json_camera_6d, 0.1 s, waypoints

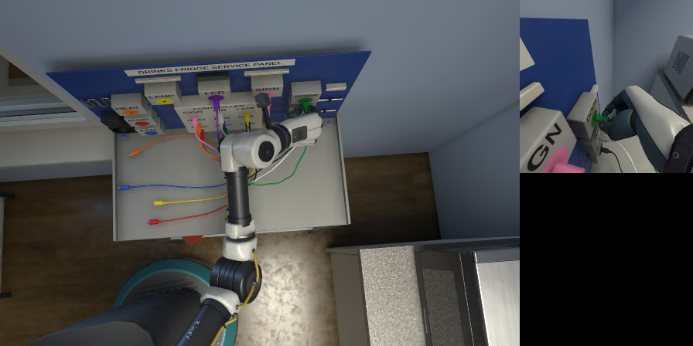R 113 -157 1032, 10 -50 86, 99 1 -12, 0, tips 15 37 123, 16 58 125, 7 45 63, -10 43 56, -21 42 51. Base. Camera 1270, 0 -18 -98
{"arm": {"position": [0.113, -0.157, 1.032], "rotation": [-0.053, -0.868, -0.494, 0.993, 0.006, -0.117], "gripper": 0.000, "thumb": [0.015, 0.037, 0.123], "index": [0.016, 0.058, 0.125], "middle": [0.007, 0.045, 0.063], "ring": [-0.010, 0.043, 0.056], "little": [-0.021, 0.042, 0.051]}, "base": [0.000, 0.000, 0.000]}

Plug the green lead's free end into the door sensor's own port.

{"arm": {"position": [0.105, -0.169, 1.033], "rotation": [0.049, -0.858, -0.512, 0.978, 0.145, -0.150], "gripper": 0.000, "thumb": [0.025, 0.072, 0.105], "index": [0.023, 0.024, 0.106], "middle": [0.007, 0.045, 0.063], "ring": [-0.010, 0.043, 0.057], "little": [-0.021, 0.042, 0.051]}, "base": [0.000, 0.000, 0.000]}
